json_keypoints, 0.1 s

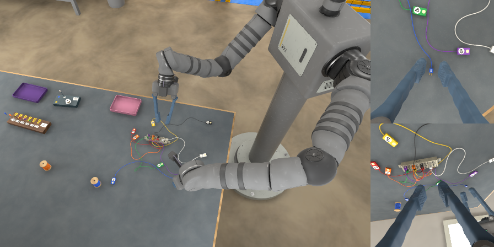R 646 2 122, 28 48 -83, -86 51 1, 24. L 644 247 40, 8 -35 -93, -98 -21 0, 24. Camera 730 610 1016, -16 -52 -84, -95 31 -2
{"right": {"points": [611.8, -55.9, 221.0, 664.6, -9.1, 121.5, 626.8, 13.4, 121.8]}, "left": {"points": [634.3, 289.8, 151.7, 622.4, 242.8, 39.7, 665.4, 252.0, 39.9]}}

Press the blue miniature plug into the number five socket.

{"left": {"points": [634.0, 289.3, 140.9, 620.1, 242.6, 28.7, 666.0, 252.3, 28.8]}}
